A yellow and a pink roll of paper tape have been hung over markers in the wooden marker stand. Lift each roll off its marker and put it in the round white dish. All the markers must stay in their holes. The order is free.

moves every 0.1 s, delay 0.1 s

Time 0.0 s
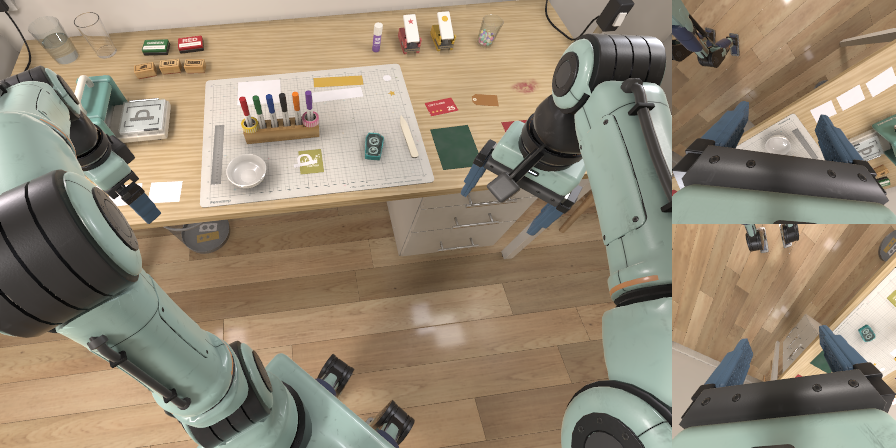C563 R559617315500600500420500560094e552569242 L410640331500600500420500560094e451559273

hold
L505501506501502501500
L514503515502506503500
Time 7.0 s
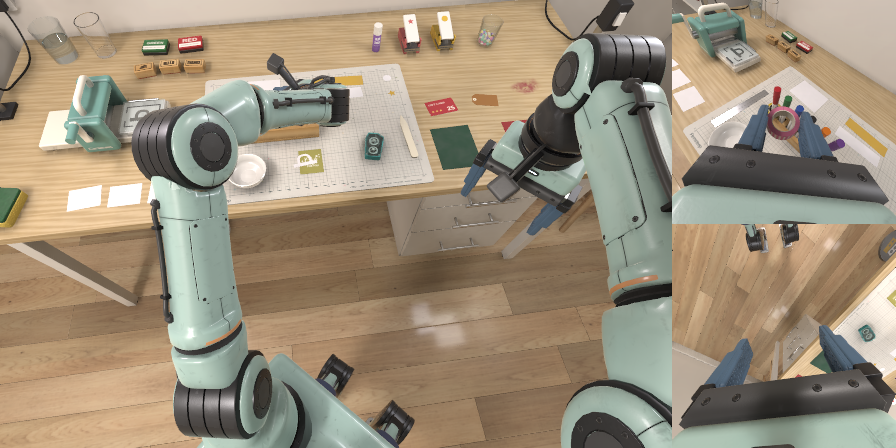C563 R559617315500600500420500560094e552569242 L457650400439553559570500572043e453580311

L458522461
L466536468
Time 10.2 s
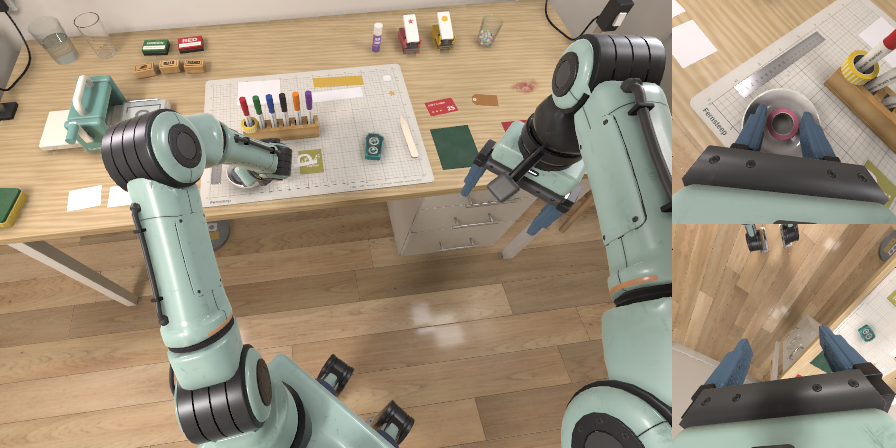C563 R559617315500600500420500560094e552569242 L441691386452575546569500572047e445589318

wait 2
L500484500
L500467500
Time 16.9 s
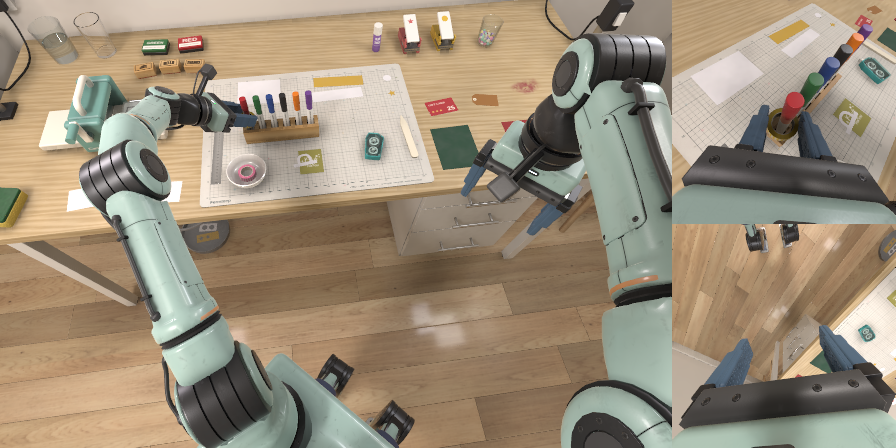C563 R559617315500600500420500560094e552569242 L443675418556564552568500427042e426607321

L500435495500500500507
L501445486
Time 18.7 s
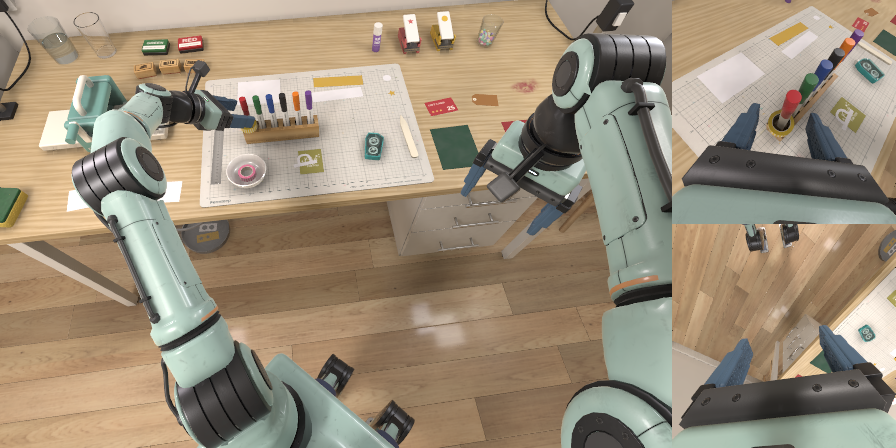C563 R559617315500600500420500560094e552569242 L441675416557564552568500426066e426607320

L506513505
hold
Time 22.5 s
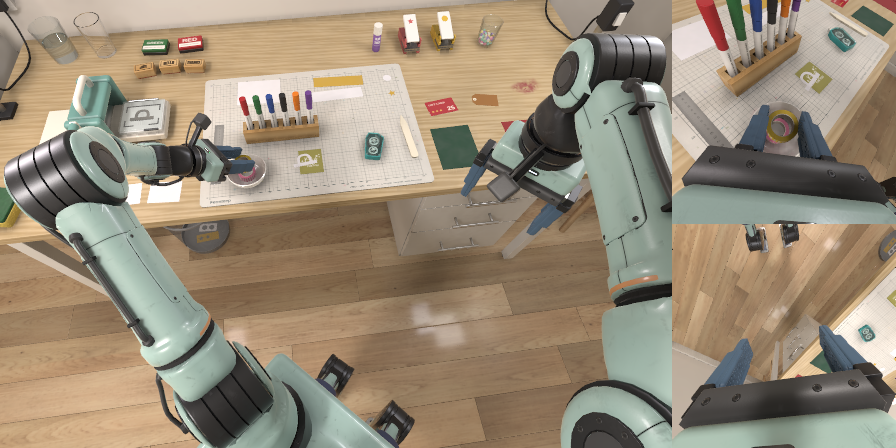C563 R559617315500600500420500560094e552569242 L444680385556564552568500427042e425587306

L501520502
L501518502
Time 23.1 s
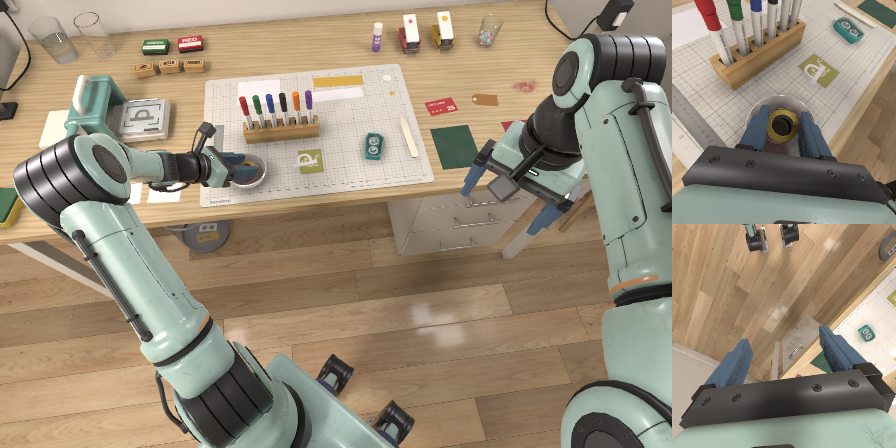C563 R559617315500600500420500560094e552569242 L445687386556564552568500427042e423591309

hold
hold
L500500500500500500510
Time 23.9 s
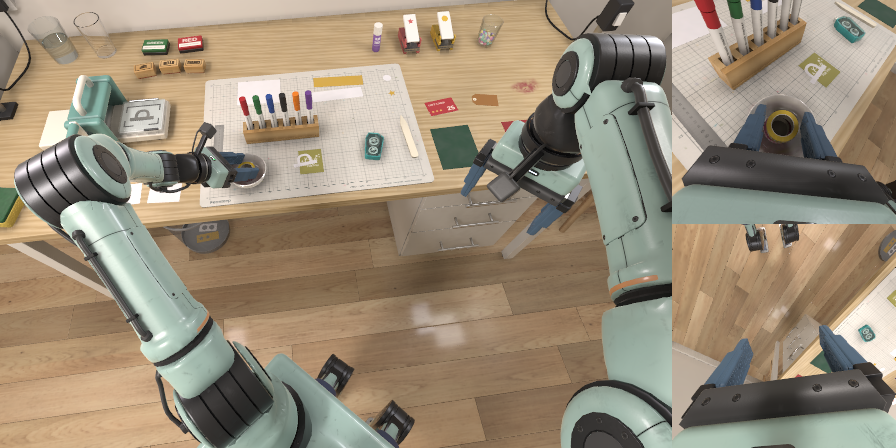C563 R559617315500600500420500560094e552569242 L445687386556564552568500427050e423592309

L500471499
L499453497
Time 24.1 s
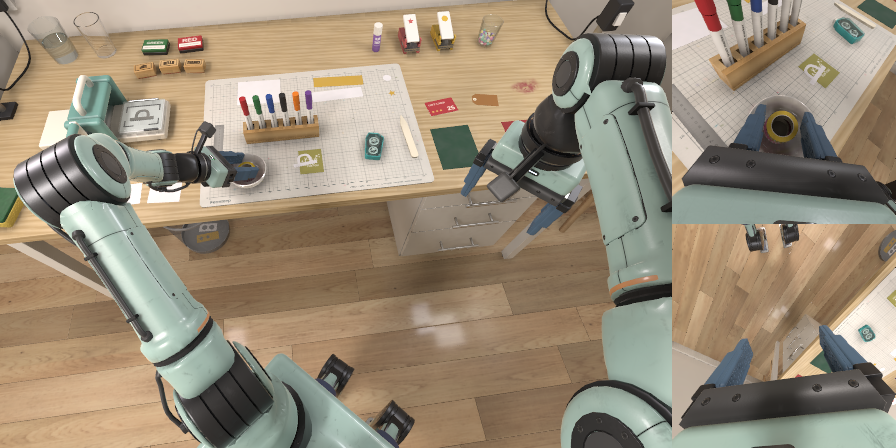C563 R559617315500600500420500560094e552569242 L445686386556564552568500427050e423591308

L496441492
L492435484
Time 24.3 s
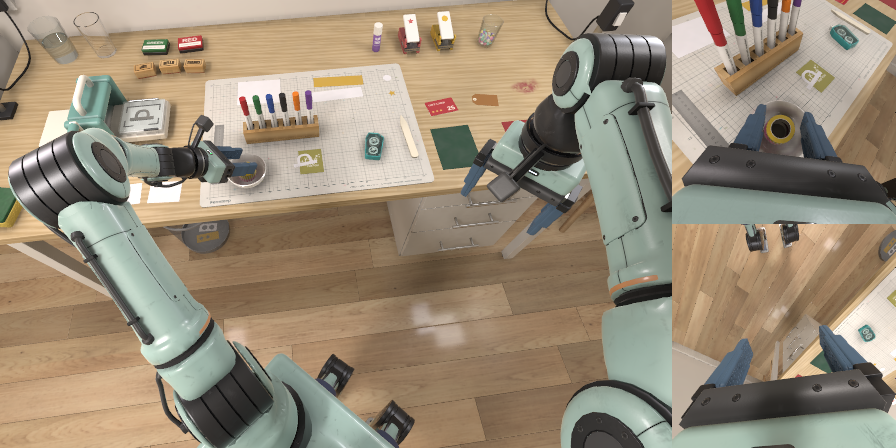C563 R559617315500600500420500560094e552569242 L445680386556564552568500427050e426587306

L490441479
L489449478
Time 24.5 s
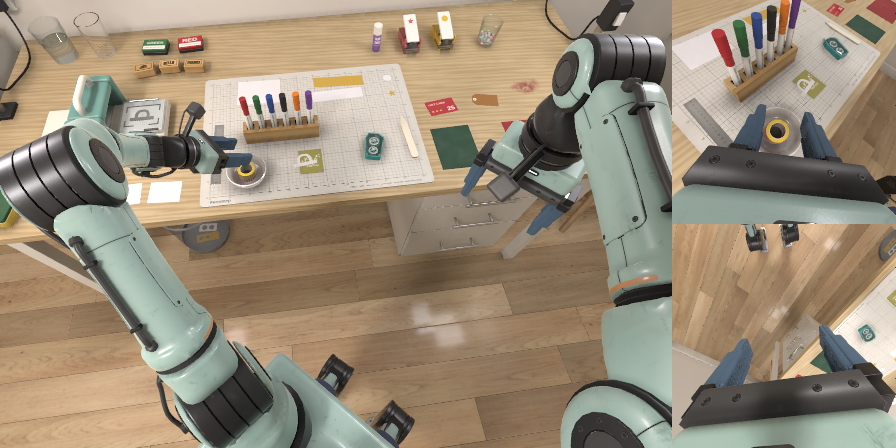C563 R559617315500600500420500560094e552569242 L444669384556564552568500427050e430580302

L491462480
L493473485
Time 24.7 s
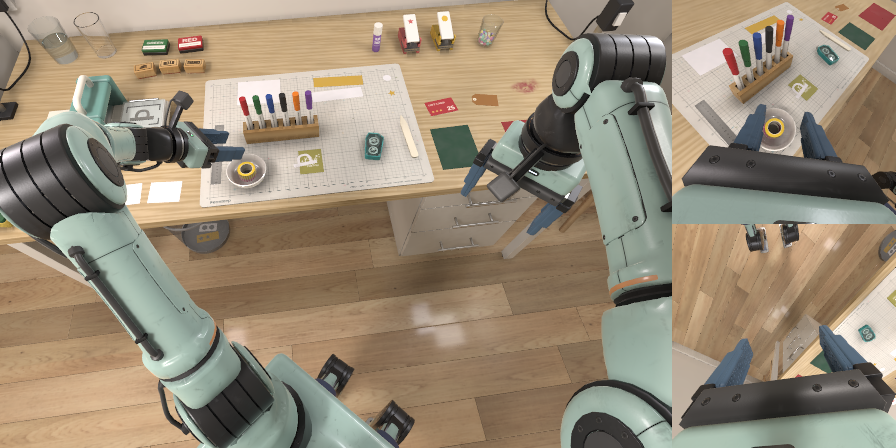C563 R559617315500600500420500560094e552569242 L442660380556564552568501427050e434574297

L496483490
hold
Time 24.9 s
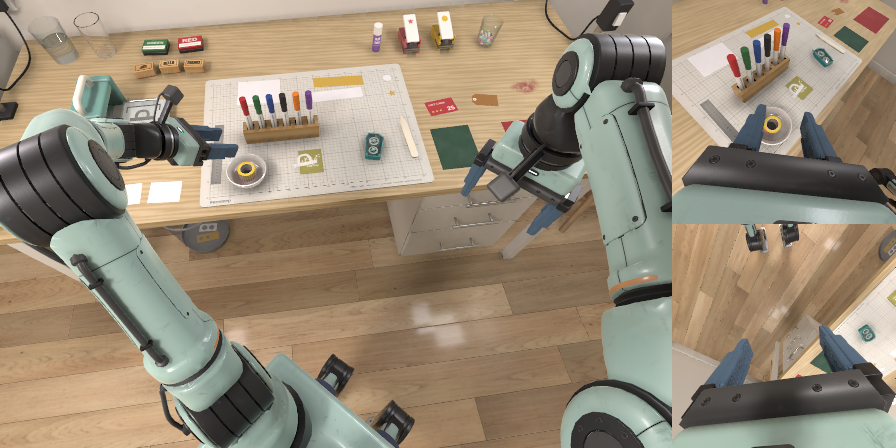C563 R559617315500600500420500560094e552569242 L440653377556564552568500427050e437571293

hold
hold
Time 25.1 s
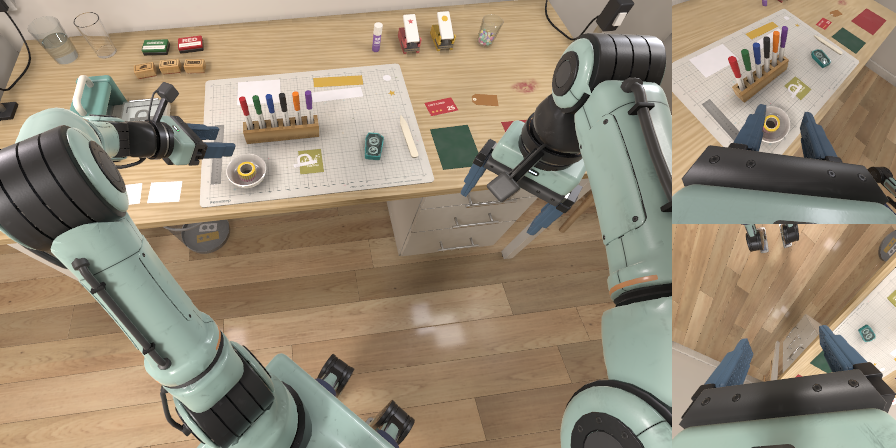C563 R559617315500600500420500560094e552569242 L440652376556564552568500427050e437570293

hold
hold
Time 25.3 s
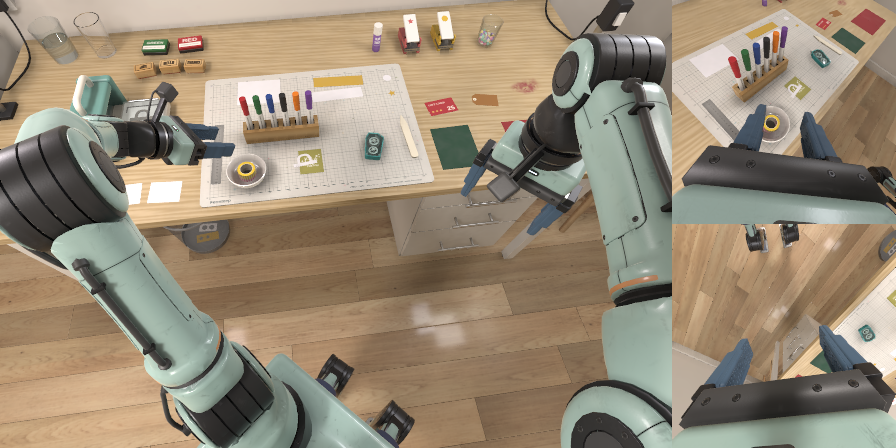C563 R559617315500600500420500560094e552569242 L440652376556564552568500427050e437570293

hold
hold
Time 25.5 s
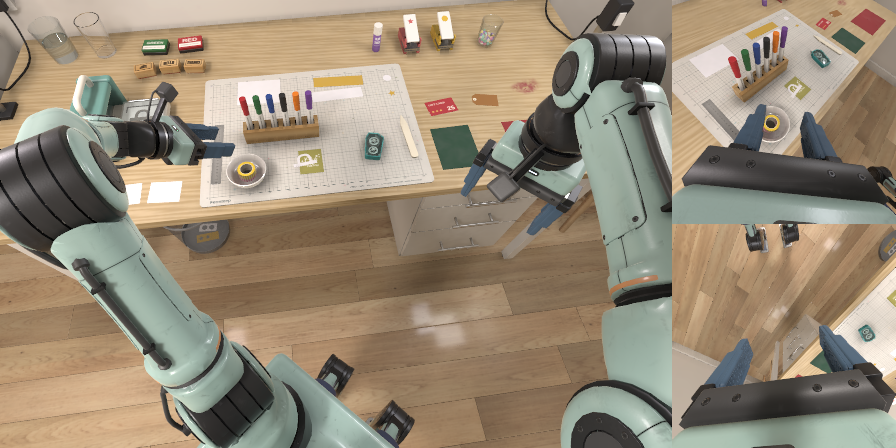C563 R559617315500600500420500560094e552569242 L440652376556564552568500427050e437570293

hold
hold
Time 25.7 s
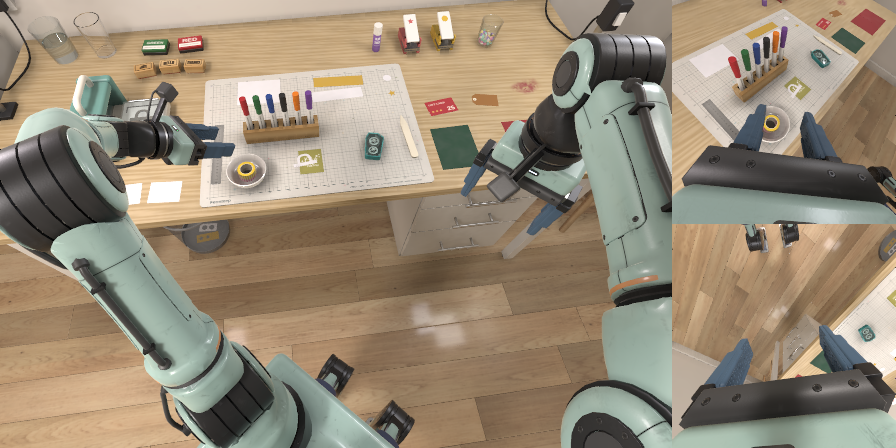C563 R559617315500600500420500560094e552569242 L440652376556564552568500427050e437570293

hold
hold
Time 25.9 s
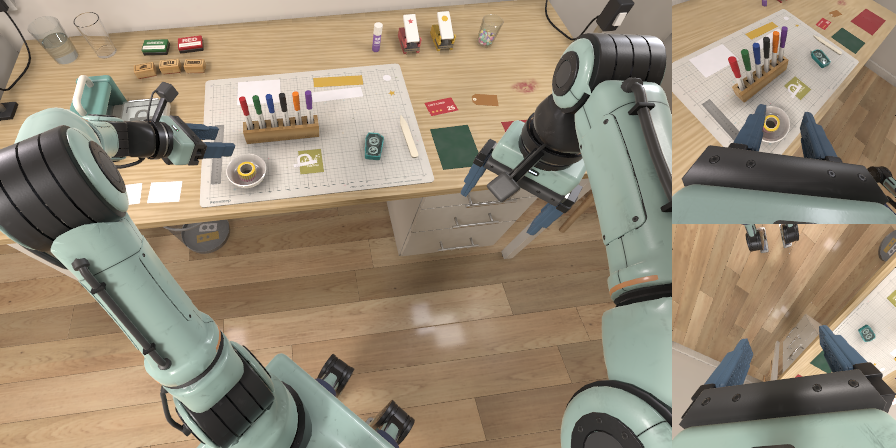C563 R559617315500600500420500560094e552569242 L440652376556564552568500427050e437570293

done
